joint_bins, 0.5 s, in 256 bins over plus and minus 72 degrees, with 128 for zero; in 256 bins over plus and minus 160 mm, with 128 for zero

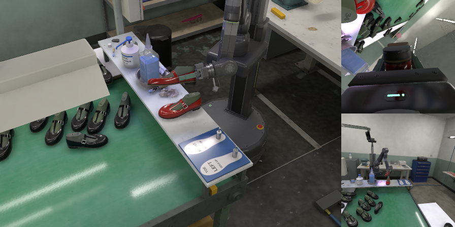R joints -16 46 111 -115 72 16, 619 -8 200, 71 -69 -13, 62 52 59, 60. Torso joints 497. Base. Camera 1737 716 1243, -59 -42 -69, -57 82 -1

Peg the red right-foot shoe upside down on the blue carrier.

117 137 116 122 139 226 116 128 128 128 128
